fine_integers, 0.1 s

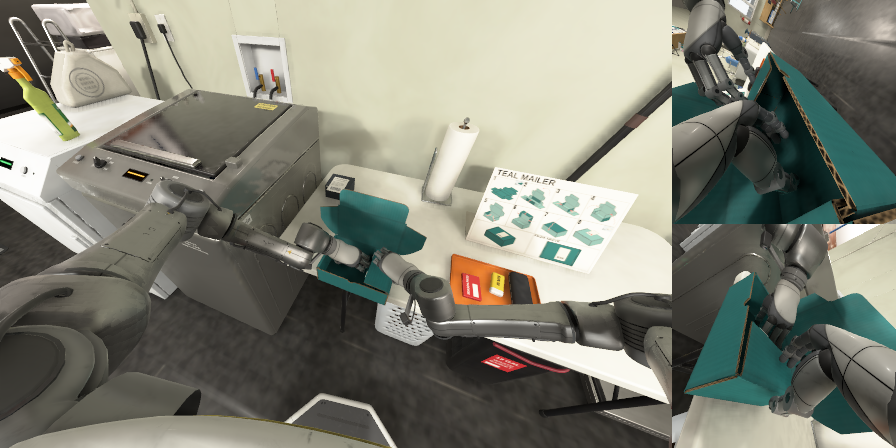R 560 -80 835, 55 -9 -83, 52 82 25, 56, tips 13 15 134, 25 88 135, 7 87 135, -11 89 131. L 604 48 762, 40 -13 -91, 16 98 -7, 59, tips 13 -14 134, 25 -89 135, 7 -88 135, -11 -89 131. Base. Head 11 46. Camera 131 16 1466, 68 13 -72, 19 -98 0
55954,-8012,83485,8039,24296,1158,5620,1283,1547,13392,2470,8832,13543,655,8742,13507,-1129,8887,13140,60401,4808,76162,2047,27117,-1389,5856,1255,-1378,13399,2500,-8863,13522,655,-8845,13535,-1110,-8852,13119,0,0,0,1925,8022

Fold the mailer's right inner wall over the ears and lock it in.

57615,-8028,81994,7571,24132,1632,6053,1231,1323,13391,2536,9277,13569,652,8803,13514,-1131,8873,13139,60320,4873,75093,2107,27165,-1228,6241,1256,-1287,13398,2878,-9499,13559,652,-8798,13570,-1108,-8868,13121,15,1,0,1925,8022
